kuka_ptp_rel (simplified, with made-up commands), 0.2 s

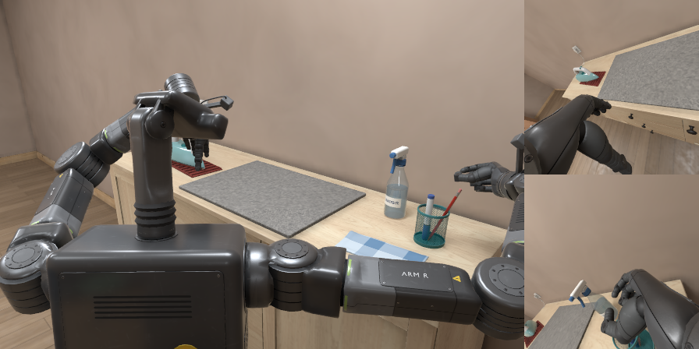R joints 103 106 -75 71 142 -51 23, 428 -670 214, 68 68 -28, 71 -70 0, 10, tips 17 29 107, 18 65 108, 6 44 74, -10 40 66, -21 39 60. L joints 116 10 -58 90 65 -115 69, 504 -8 236, 0 0 -100, -100 0 0, 96, tips 15 12 123, 21 -106 124, 4 -106 125, -13 -107 122, -28 -104 102. Torso joints 163. Camera -501 -185 566, 94 1 -35, 1 -100 -2

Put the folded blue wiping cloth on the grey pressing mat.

R: GRIP(22.9)
R: SET_thumb({thumb_x 0.1, thumb_y -12.9, thumb_z 13.0})
R: SET_index({index_x -3.0, index_y 16.2, index_z 15.1})
